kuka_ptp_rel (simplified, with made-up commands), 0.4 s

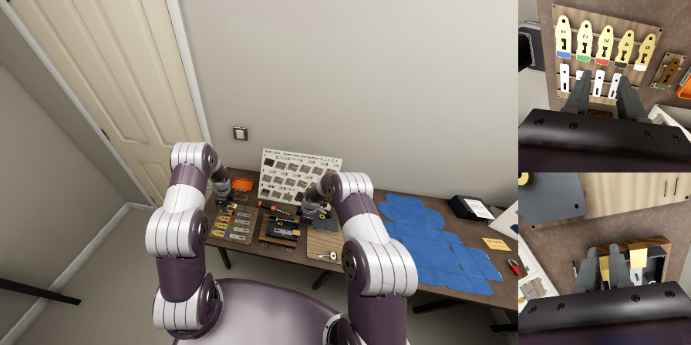R joints -11 45 27 79 6 28 -85, 488 -94 973, 0 5 -100, -100 -2 0, 17. L joints 13 33 28 89 0 30 -102, 459 278 1031, 0 0 -100, 100 2 0, 38. Torso joints 869. Base. Camera 24 19 1748, 69 15 -70, 22 -98 0

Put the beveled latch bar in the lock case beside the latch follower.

R: PTP_REL {A1 -0.04, A2 0.31, A3 0.10, A4 -0.16, A5 0.05, A6 -0.26, A7 -0.02}
R: GRIP(7.3)
